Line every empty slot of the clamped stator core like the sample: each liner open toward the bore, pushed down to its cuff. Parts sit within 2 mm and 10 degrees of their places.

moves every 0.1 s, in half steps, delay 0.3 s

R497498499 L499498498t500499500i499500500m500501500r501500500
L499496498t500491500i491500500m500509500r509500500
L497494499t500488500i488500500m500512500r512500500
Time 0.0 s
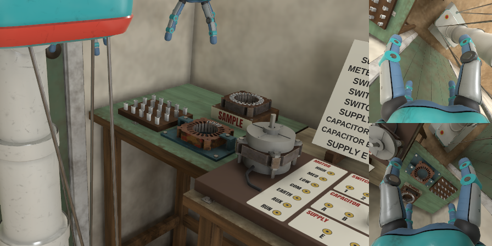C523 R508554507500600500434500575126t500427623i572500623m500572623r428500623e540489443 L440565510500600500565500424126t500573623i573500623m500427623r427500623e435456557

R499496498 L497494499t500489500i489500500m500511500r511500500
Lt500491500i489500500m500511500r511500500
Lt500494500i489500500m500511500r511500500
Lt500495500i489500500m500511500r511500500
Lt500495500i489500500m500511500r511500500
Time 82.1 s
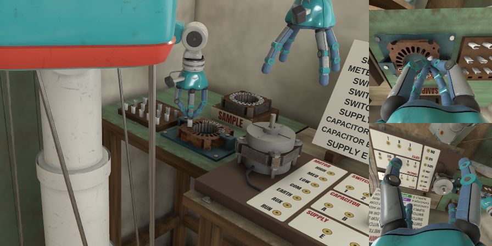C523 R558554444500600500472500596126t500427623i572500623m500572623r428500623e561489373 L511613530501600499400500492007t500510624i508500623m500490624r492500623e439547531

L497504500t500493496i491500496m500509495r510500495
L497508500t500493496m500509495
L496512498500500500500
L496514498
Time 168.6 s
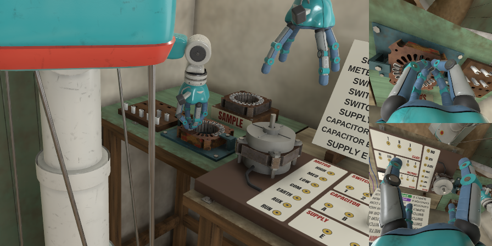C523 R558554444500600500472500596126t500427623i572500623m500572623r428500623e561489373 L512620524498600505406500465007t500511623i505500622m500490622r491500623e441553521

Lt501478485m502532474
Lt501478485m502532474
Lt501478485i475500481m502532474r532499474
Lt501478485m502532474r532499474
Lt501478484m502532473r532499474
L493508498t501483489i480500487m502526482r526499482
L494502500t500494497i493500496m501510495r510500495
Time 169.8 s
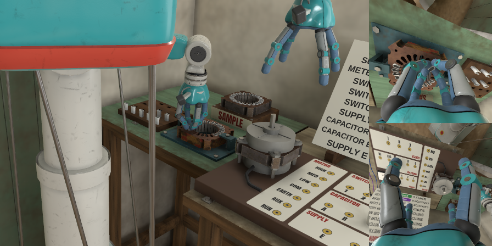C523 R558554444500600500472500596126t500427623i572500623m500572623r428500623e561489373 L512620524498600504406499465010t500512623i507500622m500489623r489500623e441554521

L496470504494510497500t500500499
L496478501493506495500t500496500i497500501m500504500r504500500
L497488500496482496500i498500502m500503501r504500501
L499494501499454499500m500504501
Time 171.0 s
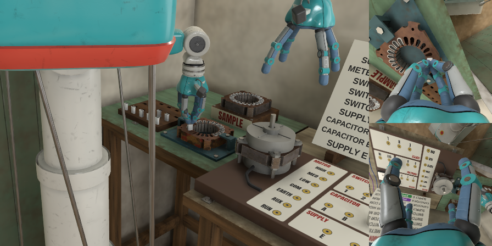C523 R558554444500600500472500596126t500427623i572500623m500572623r428500623e561489373 L511615524501600500450500413004t500508624i506500625m500491625r493500624e439557512

L496516498r508500496
L494522497i490500498
L494524500i492500496
L494524500t500495497i493500496m500508496
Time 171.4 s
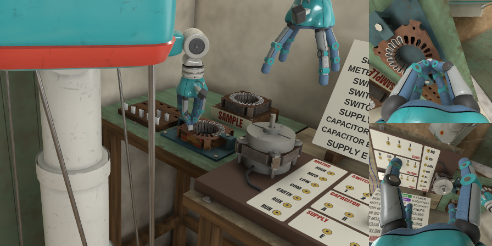C523 R557554444500600500472500596126t500427623i572500623m500572623r428500623e561489373 L511616524502600500452501412002t500508624i505500624m500492624r494500624e439558511

L494526500m500508496
L494526500
L496522498
L496524498i491500499m500507497
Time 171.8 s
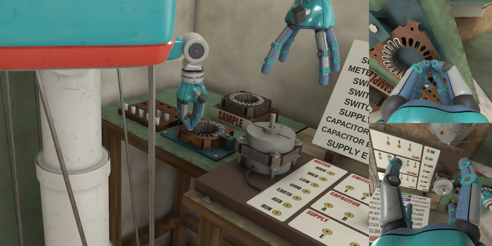C523 R558554444500600500472500596126t500427623i572500623m500572623r428500623e561489373 L511619524502600500452501412003t500508624i504500624m500492624r494500624e439558510

L494526500t500496497i492500499
Lm500506497
hold
hold
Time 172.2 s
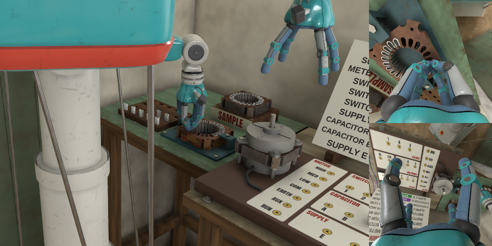C523 R557554444500600500472500596126t500427623i572500623m500572623r428500623e561489373 L511620524502600501452502412003t500508624i503500624m500492624r493500625e440558510

L490514501m500506496
L490498501t500496497i496500498r509500495
L490480504498498504500t500499498i500500499m500502497r504500496
L490464509499492501500t500505499i508500499m500495499r496500498e490494512
L477468529497472497500t500509500i514500498m500490500r490500499
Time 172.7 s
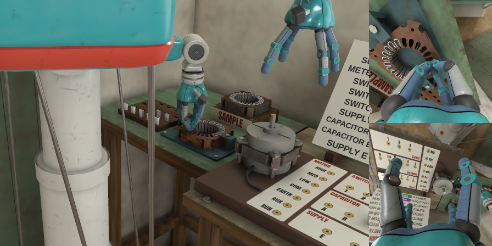C523 R557554444500600500472500596126t500427623i572500623m500572623r428500623e561489373 L511620524502600500452501412005t500509623i503500625m500491624r493500625e440558510

L459486553495450494500i514500498
L441498578490428492500i510500499
L429498595486412494500t500501500m500498500
L422500601483404494500
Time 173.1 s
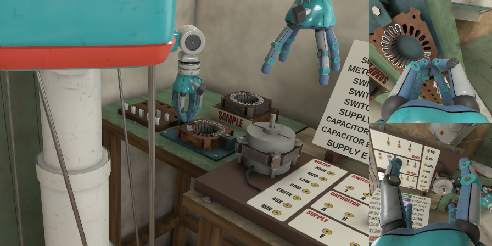C523 R558554444500600500472500596126t500427623i572500623m500572623r428500623e561489373 L507615529502600499465499406016t500515623i510500624m500486623r489500622e437557512

L422502601482404495500
L429506592482414498500t500499500m500501500
L441508578485428498500i499500500
L461506552490452501500m500501500
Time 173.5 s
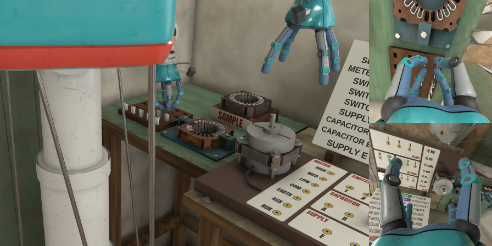C523 R558554444500600500472500596126t500427623i572500623m500572623r428500623e561489373 L490615552512599491538487409023t500518623i517500623m500482623r483500623e429557510

L482502525496476501500m500501500
L492500510500490500500t500499500m500501500
L497498503500498500500m500501500
hold
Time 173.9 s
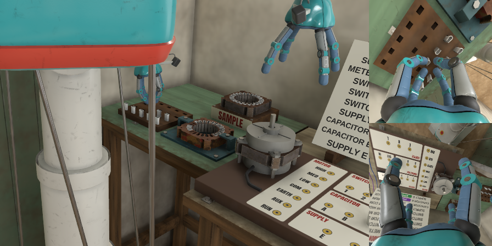C523 R558554444500600500472500596126t500427623i572500623m500572623r428500623e561489373 L482617563516598487569479430021t500517623i517500623m500483623r483500623e429556512

hold
hold
hold
hold
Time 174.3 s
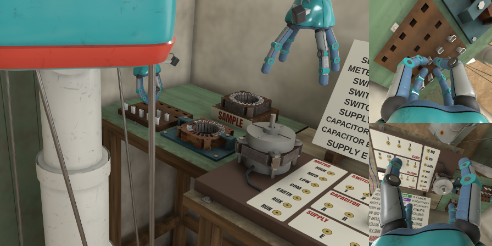C523 R558554444500600500472500596126t500427623i572500623m500572623r428500623e561489373 L481617564517598487570479432019t500516623i517500623m500483623r483500623e430556512

L499516499501500499500
L500532497504498499500
L500532497
L500520497t500496500i496500500m500504500r504500500
L500510500i495500500m500505500r505500500
Lt500496500m500505500
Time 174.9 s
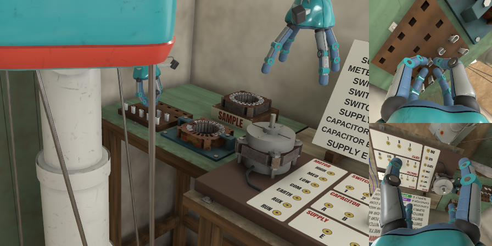C523 R558554444500600500472500596126t500427623i572500623m500572623r428500623e561489373 L481620564517598489570480432019t500516623i517500623m500483623r483500623e430557512

Lt500496500i495500500m500506500r505500500
Lt500501500i495500500m500501500r505500500
Lt500501500i495500500m500500499r505500500
Li495500500r506500500
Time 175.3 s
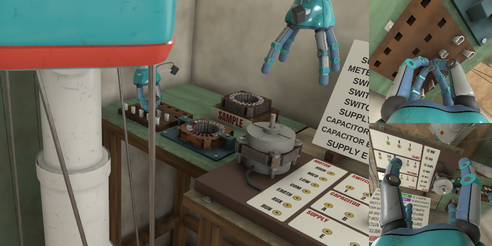C523 R558554444500600500472500596126t500427623i572500623m500572623r428500623e561489373 L482624564517598489571480432013t500513623i512500623m500487624r487500623e431557511

Li494500500r501500499
Lt500496498i495500497m500507498r506500497
Lt500495498i495500496m500508497r506500496
Lr507500496
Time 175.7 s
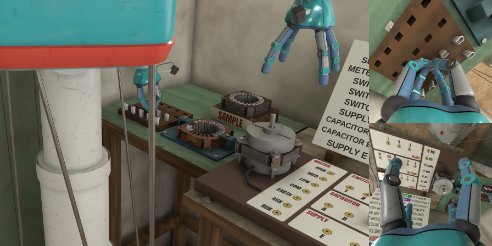C523 R558554444500600500472500596126t500427623i572500623m500572623r428500623e561489373 L482623564517598489571480432014t500514624i509500624m500487624r490500624e431557511

L499494499
L499486499
L500472500r506500497
L501458499500502500500
